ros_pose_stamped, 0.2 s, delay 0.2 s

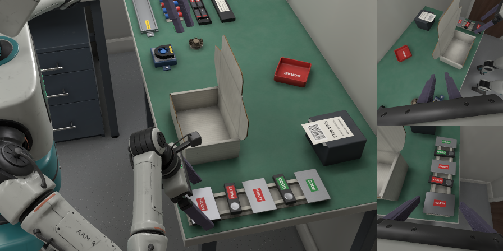R 441 -187 37, 45 -5 -89, -12 -99 0, 128. L 552 282 216, 22 -39 -89, -87 -50 0, 30. Base. Camera 179 -897 1061, 22 67 -71, 95 -31 0
right_pose: {position: {x: 0.4411, y: -0.1870, z: 0.0375}, orientation: {x: 0.970, y: -0.059, z: 0.233, w: 0.014}}
right_gripper: {position: 0.1280}
left_pose: {position: {x: 0.5522, y: 0.2816, z: 0.2161}, orientation: {x: 0.842, y: -0.488, z: 0.200, w: 0.117}}
left_gripper: {position: 0.0302}
base: {forward: 0.0000, left: 0.0000, turn_left: 0.000}

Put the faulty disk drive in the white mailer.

right_pose: {position: {x: 0.4424, y: -0.1872, z: 0.0320}, orientation: {x: 0.971, y: -0.058, z: 0.233, w: 0.014}}
right_gripper: {position: 0.0880}
left_pose: {position: {x: 0.5522, y: 0.2816, z: 0.2162}, orientation: {x: 0.842, y: -0.488, z: 0.200, w: 0.117}}
base: {forward: -0.0002, left: 0.0000, turn_left: 0.000}
